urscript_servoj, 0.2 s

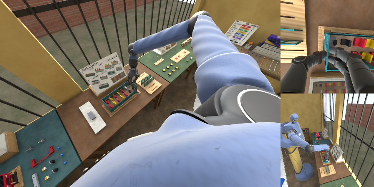R joints 89 44 -115 100 -61 -1 38, 728 -267 146, -4 10 -99, -29 95 10, 0, tips 0 -12 176, 15 11 178, -15 11 178. Torso joints 914. Base. Head -27 57. Camera 120 -40 917, 49 -25 -84, -46 -89 0
servoj([1.5469, 0.7655, -2.0093, 1.7391, -1.0655, -0.0116, 0.6576])
rq_move(255)
set_thumb([0.000, -0.012, 0.176])
set_index([0.015, 0.011, 0.178])
set_middle([-0.015, 0.011, 0.178])
set_torso([0.914])
set_base([0.000, 0.000, 0.0000])
set_head([-0.4785, 0.9866])

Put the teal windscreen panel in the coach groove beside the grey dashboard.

servoj([1.5401, 0.7631, -2.0094, 1.7360, -1.0604, -0.0164, 0.6566])
rq_move(251)
set_thumb([0.000, -0.014, 0.176])
set_index([0.015, 0.013, 0.178])
set_middle([-0.015, 0.013, 0.178])
set_base([0.000, 0.000, 0.0001])
